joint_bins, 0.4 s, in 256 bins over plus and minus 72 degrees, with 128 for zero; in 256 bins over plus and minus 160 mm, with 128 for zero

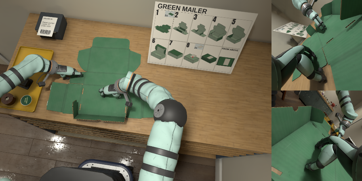R joints 102 33 -127 76 -7 34 77, 511 -44 14, 0 1 -100, 0 100 1, 60, tips 13 2 104, 18 73 105, 3 75 105. L joints 65 45 -68 62 137 -55 -53, 582 157 2, 4 -14 -99, -28 95 -14, 26, tips 13 -13 90, 13 -66 92, 5 -37 62. Torso joints 260. Base. Camera 214 -200 950, 34 5 -94, 14 -99 0

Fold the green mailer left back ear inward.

128 128 128 128 128 128 128 184 128 128 128 128 128 128 128 128 128 129 127 127 128 127 129 129 81 128 128 128 128 128 128 128 128 128 128 128 128 128
